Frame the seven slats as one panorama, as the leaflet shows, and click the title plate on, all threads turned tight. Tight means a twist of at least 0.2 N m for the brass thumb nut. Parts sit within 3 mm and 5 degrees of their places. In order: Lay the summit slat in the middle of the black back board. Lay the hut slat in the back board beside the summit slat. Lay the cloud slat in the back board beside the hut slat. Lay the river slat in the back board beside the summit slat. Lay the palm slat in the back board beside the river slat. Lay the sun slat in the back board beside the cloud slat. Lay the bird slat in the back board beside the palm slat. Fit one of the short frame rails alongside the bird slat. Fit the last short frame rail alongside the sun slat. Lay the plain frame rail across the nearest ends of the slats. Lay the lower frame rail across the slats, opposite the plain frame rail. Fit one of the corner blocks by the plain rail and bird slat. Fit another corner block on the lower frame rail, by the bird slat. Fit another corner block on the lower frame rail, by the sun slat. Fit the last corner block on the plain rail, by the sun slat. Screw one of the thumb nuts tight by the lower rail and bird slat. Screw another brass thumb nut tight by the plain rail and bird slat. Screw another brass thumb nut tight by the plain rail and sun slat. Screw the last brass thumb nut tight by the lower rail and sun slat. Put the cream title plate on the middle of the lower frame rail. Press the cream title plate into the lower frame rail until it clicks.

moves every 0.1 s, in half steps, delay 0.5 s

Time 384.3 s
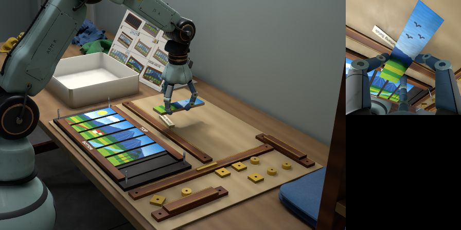C525 R506662613498600501555502417062t500458647i531519646m467519646e447555569

R457500385496500503500
R460502388
R466510400496500503500
R472520416
R483534448
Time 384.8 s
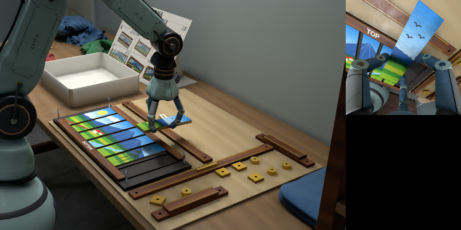C525 R495662581495600499555502417062t500458647i531519646m467519646e435545555

R493542477
R501528494
R501510498499500502500
hold
hold
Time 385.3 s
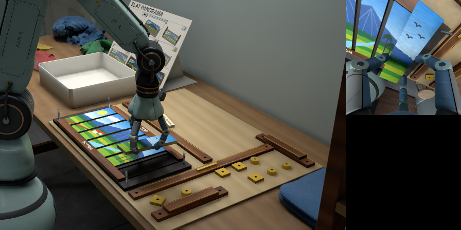C525 R484664553493600498555502417062t500458647i531519646m467519646e426541548

hold
R504506497
R506514496
R505516498501502498500
R502516501
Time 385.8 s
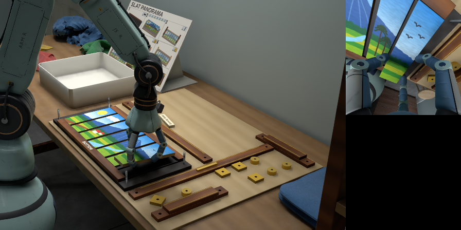C525 R484670550492600497555502417062t500458647i531519646m467519646e431543549

R502514501
R504512502
R504508502
R502504501
R502502501
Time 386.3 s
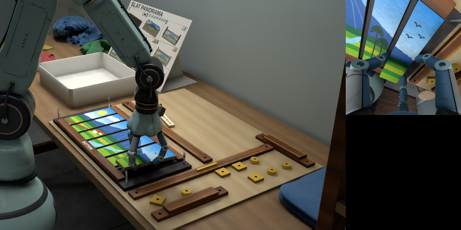C525 R485673549493600497554502416062t500458647i531519646m467519646e433543549

hold
hold
hold
hold
Rt500505499i499497500m500498500
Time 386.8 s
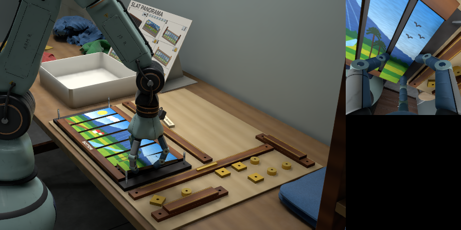C525 R485675550493600497554502416062t500458647i531519646m467519646e436544549

Rt500501500i499500500m500500501
Rt500498500i502501500m498501500
Rt500496500i504502500m496502500
Rt500495500i509503500m494503500
Ri508503500
Rt500499499
hold
Rm499500500
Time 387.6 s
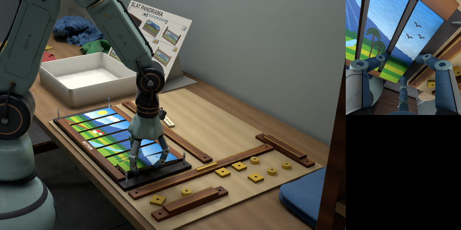C525 R485675550493600497554502416065t500456647i532520646m466520646e436544549

Rt500501500
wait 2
R500480500
R502458496t500505500i496497500m504498500
R511448485
R525452470t500505500m504498500
R547470447501498498500t500504500i496498500m504498500
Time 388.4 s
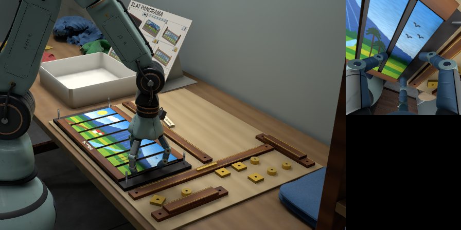C525 R485675550493600497554502416077t500453646i540523646m460523646e436544549

R566490427503498495500t500504500i496498500m504498500
R574500418503500495500t500504500i496498500m504498500
R576500414501500494500i496498500m504498500
R576500414501500494500i498499500m501499500
R575502416501500494500t500503499i496498499m504497499
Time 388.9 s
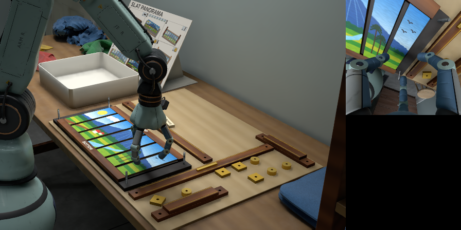C525 R488665547493600498554502416068t500458646i537521646m463521646e430542548

R565514429501500494500t500501500i500500501m499500500
R548528445
R528538469t500499501i501501501m499501501
R512540488499500497500
R504526497
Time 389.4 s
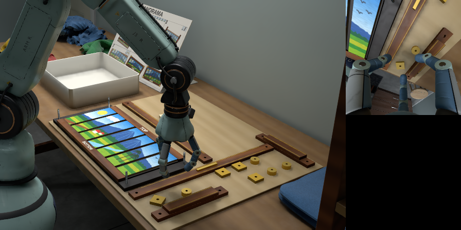C525 R507664525497600500555501417058t500463646i532518646m468519646e443547542

hold
hold
hold
hold
R498518499
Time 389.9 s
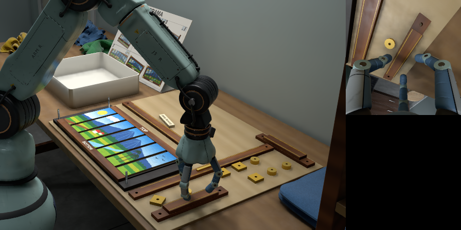C525 R519671512500600501555501417058t500463647i532519647m468519647e455554535

R498536499
R498532499498500499500
R500518500
R500508500
hold
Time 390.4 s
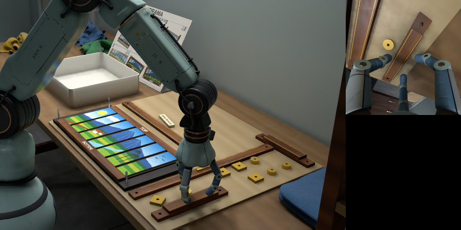C525 R519673512501600500555500416058t500463647i532519647m468519647e455554535

R500500500
hold
hold
Rt500505500i495497500m505497500
hold
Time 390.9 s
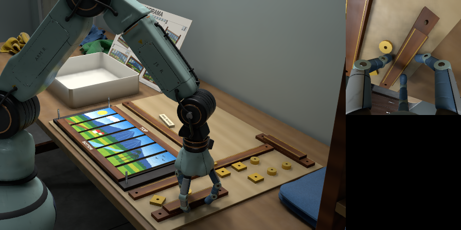C525 R518679512501600500555499417058t500463647i532519647m468519647e458556534

Rt500505500i495497500
Rt500505500i495497500m505497500
Rt500505500i495497500m505497500
Rt500501500i495497500m505497500
Ri499499500m505497500
Rm505496499
Ri501500499m505496499
Rt500504499i496497499m503497499
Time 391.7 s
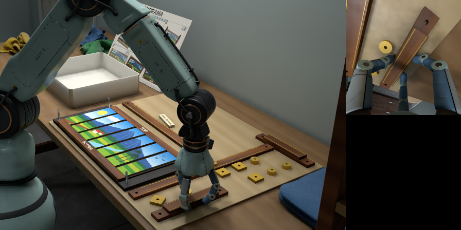C525 R518679512501600500555499417046t500469647i527516647m473516647e458556534

Rt500508498i491494497m506496497
Rt500510497i490493496m507495496
Ri493494497
Ri496495498m504494498
Ri498494499m502493499
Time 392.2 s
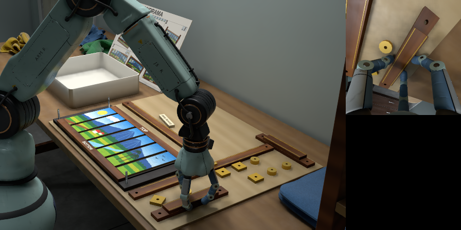C525 R518679512501600500555499417041t500468647i524514647m479513647e458556534

hold
hold
R500496500
R500492500i499493498m501493498
R500486500
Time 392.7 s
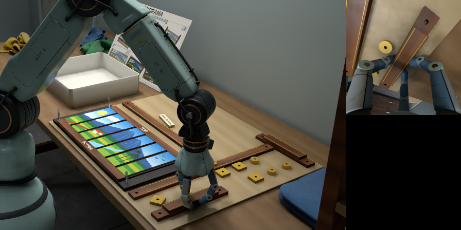C525 R518679512501600500555499416033t500469647i518513645m483513645e458556534

R500478500
R500462500
R500446500i500494499m500493499
R499428502
R495418506
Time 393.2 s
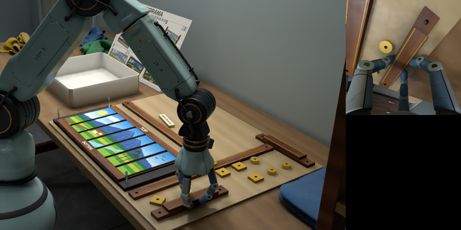C525 R518678512501600500555499417033t500469647i518513646m483512646e458556535

R483432523
R469456543
R453478566
R440492584
R432498592
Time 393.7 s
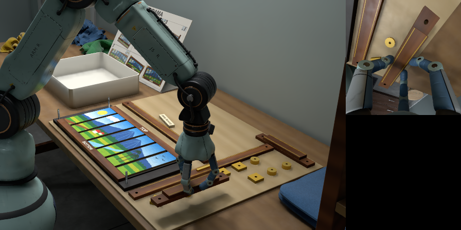C525 R518666512501600500555499416034t500468647i518512645m482512646e451552536

R434502588
R446516572
R461530554
R478538532
R491538514
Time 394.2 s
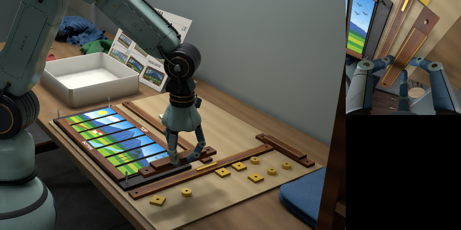C525 R508655526501600499555499416034t500468647i518512645m482511646e437544543

R498524504
hold
hold
R500500500
hold
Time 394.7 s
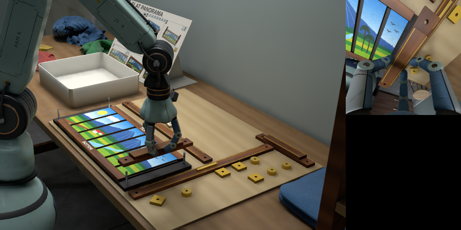C525 R496661543501600499555499416034t500468647i518512645m482511646e428542547

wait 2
R503502499504498502500
R505504498505496504500
R503508499
R500510500
hold
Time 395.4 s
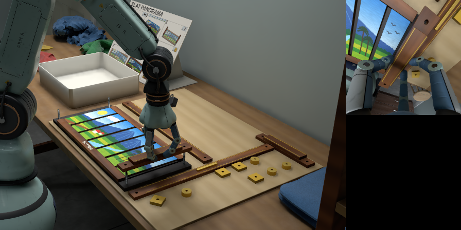C525 R495664544501600500555499417034t500468647i518512645m482511646e430542547

hold
hold
R500500500
hold
hold
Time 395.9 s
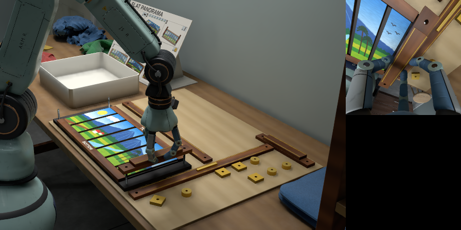C525 R496666544499600502556502417034t500468647i518512645m482511646e433543547

R500502500
R500506500
R500508500
R500508500
R500506500
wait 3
R500508500
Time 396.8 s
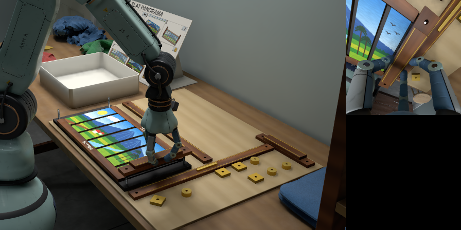C525 R496667544499600502556502417034t500468647i518512645m482511646e434544547

R500514500
R500518500
R500516500
R500516500
R500516500
R500518500
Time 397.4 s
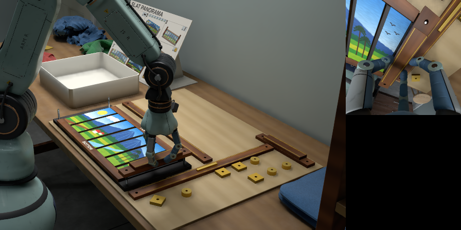C525 R496668544499600502556502417034t500468647i518512645m482511646e435544547

R501516498
R500512500
R500506500
hold
hold
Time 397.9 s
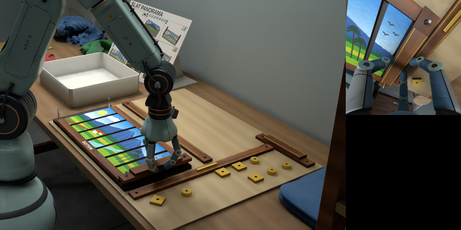C525 R496673544499600502556502417034t500468647i518512645m482511646e439545547

R500504500t500508498i500496500m501496499
Rt500503500i500498500m500498500
Rt500499500i501500500m499500500
Rt500496500i503501500m497501500
Rt500494500i505502500m495502500
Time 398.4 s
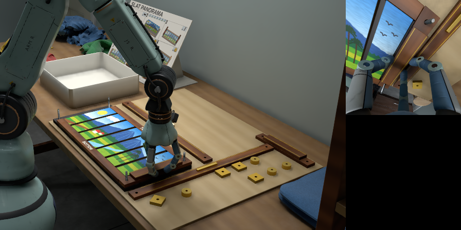C525 R496676544499600502557502418034t500468647i518512646m482511646e441546547

Rt500491500i513505500m486506500
Rt500491500i512505500
Rt500491500i508504500m491504500
Ri503501500m497501500
hold
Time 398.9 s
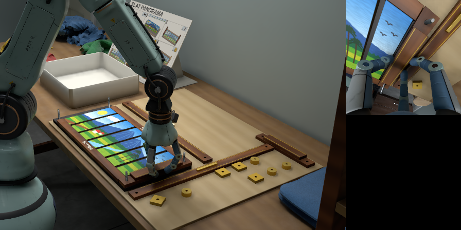C525 R496676543499600502557502418037t500467647i520514646m481513646e441546547

hold
Rt500499500
hold
Rt500501501
hold
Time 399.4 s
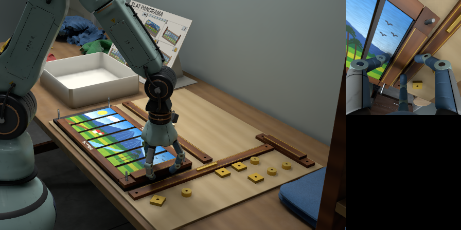C525 R496676544499600502556502418060t500458646i531518646m469518646e441546547

Rt500502501
hold
Rt500502500
Rt500502500
R500484500
R501456498t500503500
R498454499t500504500
R498478499
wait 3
B500498500
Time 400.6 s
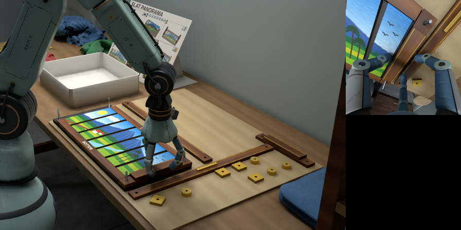C525 R496671544499600502556502417058t500460647i531518646m469518646e437545547

B502494500
B505487500
R503500499 B508480500
B510475500
B512471500
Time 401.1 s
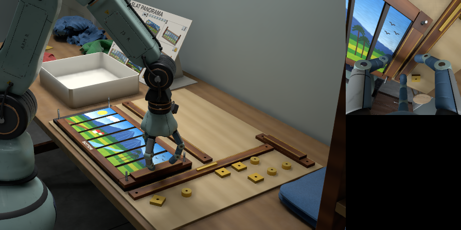C525 R496669543499600502556502418056t500463647i531518646m469518646e435544547

B513468500
B514466500
B514465500
B513466500
B512468500
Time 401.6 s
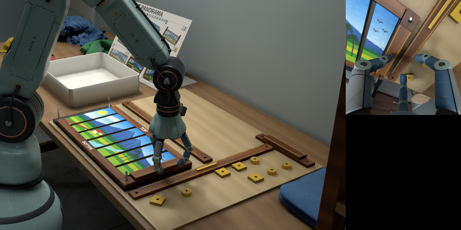C525 R503669538499600502556502418056t500463647i531518646m469518646e442544542

B511472500
R499500502 B510476500
B507482500
B505488500
B502494500
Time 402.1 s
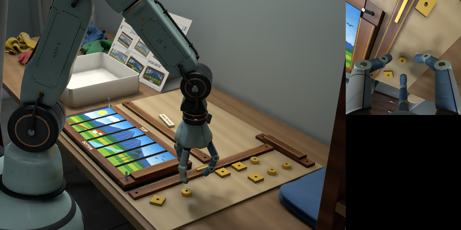C525 R519669527499600502556502417056t500463647i531518646m469518646e458544531

hold
hold
hold
hold
R518502518500492500500i501501501m499501501
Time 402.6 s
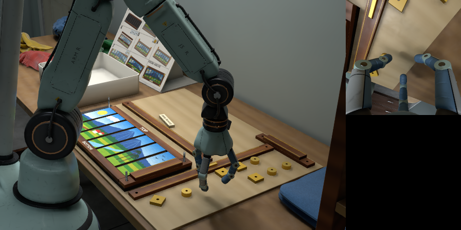C525 R530669520499600502556502417056t500463647i531518646m469518646e469544523

R536502537500482500500
R557504558500468500500
R573504575500456500500
R583506586501444498500
R586506590501436498500
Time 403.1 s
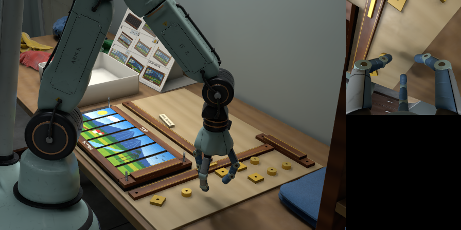C525 R530669520499600502556502417056t500463647i531518646m469518646e469544523

R585506591501430498500
R588506590501428498500
R588506590501428498500
R588506590504428497500
R586506590504430497500
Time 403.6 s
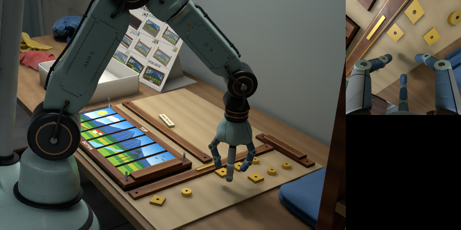C525 R546670536499600501581502441058t500463647i532519647m468519647e481550528

R586506590501434498500
R585506587501440498500t500499500
R579504580504450497500
R561502562504466497500
R543502545501478498500
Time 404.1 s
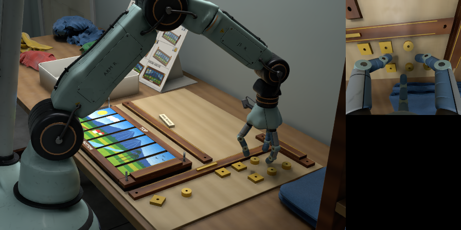C525 R569671561499600500600501504058t500463647i532519647m468519647e498565538

R523502522501490498500
hold
R500498500501500498500
R500498500
hold
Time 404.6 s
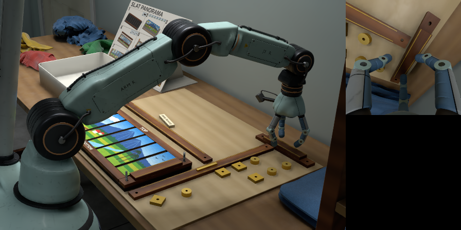C525 R590673583499600500586501552059t500463647i532519647m468519647e512591549

hold
R497502501
R495506502
R497518501
R500526500
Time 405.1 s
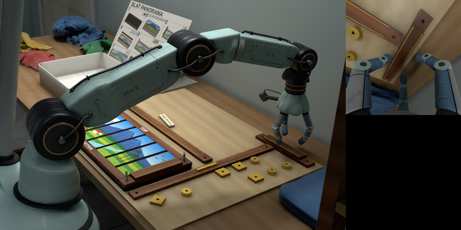C525 R592673586500600500583500556059t500463647i532519647m468519647e514596550

R500524500
R500516500
hold
hold
hold
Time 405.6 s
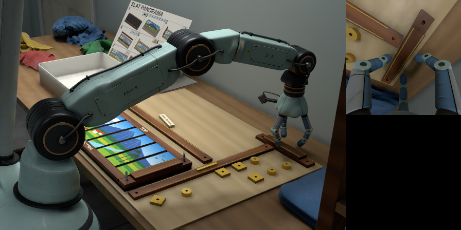C525 R592675586500600500583500556059t500463647i532519647m468519647e514596550

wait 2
Rt500506500i495497500m505497500
hold
Rt500506500i495497500m505497500
Rt500506500i495497500m505497500
Rt500506500i495497500m505497500
Rt500501500i495497500m505497500
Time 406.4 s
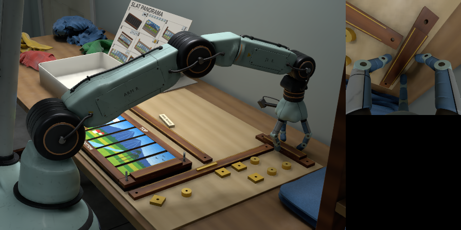C525 R592678586500600500583500556059t500463647i532519647m468519647e514597551

Ri500499499m505496499
Rm506496499
Rm506496499
Rt500502499m505496499
Rt500505498i498498499m502497498
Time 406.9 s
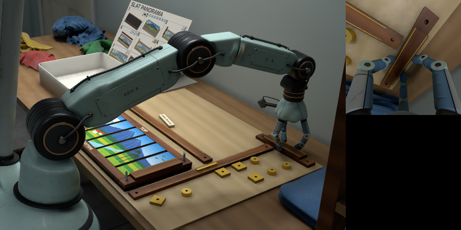C525 R592678586500600500583500556044t500470648i526515647m474516647e514597551

Rt500509497i493496498m505495497
Rt500510497i491495498m506494497
Ri493495498m506494497
Ri497495498m505493497
Ri499495499
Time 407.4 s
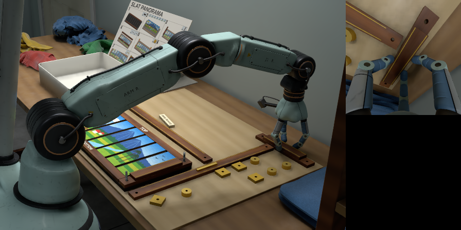C525 R592678586500600500583500556041t500468648i525515646m480513647e514597551

hold
Ri500495499m503493498
hold
R500498500
R500494500i496496498m505494497
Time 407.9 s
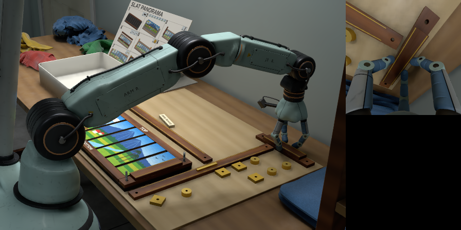C525 R592678586500600500583500556035t500470647i520514645m482513646e514597551

R500488500
R500484500
R500476500
R500464500
R498468499
R500484500
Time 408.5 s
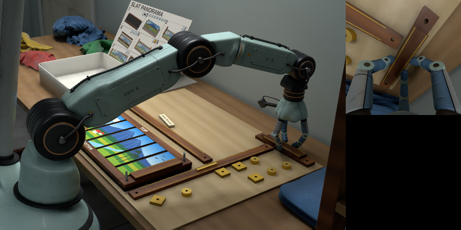C525 R592678586500600500583500556035t500469647i520513645m483513646e514597551

hold
Ri498496499m503494498
hold
B499502500
B496505500
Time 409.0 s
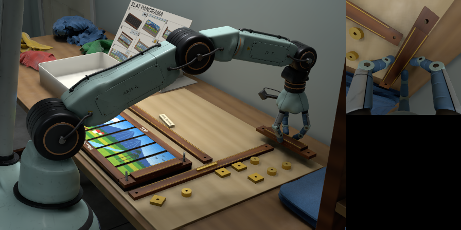C525 R592671586500600500583500556034t500470647i519513645m484513645e513594550

R497498501 B492510500
B488516500
Ri499495499m502493498 B484522500
B481526500
B478529500
